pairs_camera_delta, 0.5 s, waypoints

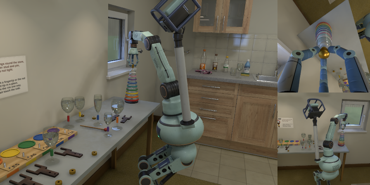R -52 -246 2070, -4 97 23, 12 24 -96, 26, tips 0 -20 148, 19 11 147, -19 11 147. Base. Camera 611, 4 -97 -24

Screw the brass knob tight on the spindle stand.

position x=+0 y=+0 z=+0 rotation rx=-0.8 ry=+17.6 rz=+4.4 grip=-18 thumb thumb_x=+0 thumb_y=+16 thumb_z=-9 index index_x=-21 index_y=-11 index_z=-12 middle middle_x=+21 middle_y=-12 middle_z=-12 | base forward=+0 left=+0 turn_left=+0.0
